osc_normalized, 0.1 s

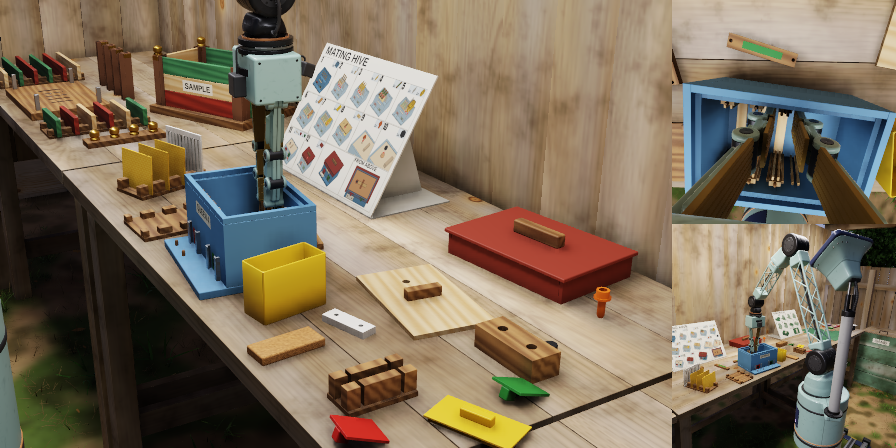R 472 -371 123, 0 1 -100, -67 -74 -1, 24. Base. Camera -807 -1092 634, 84 39 -37, 42 -91 0

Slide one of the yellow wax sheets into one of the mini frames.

[0.003, 0.008, 0.093, 0.000, 0.000, -0.007, 0.72, 0.000, 0.000, 0.000]
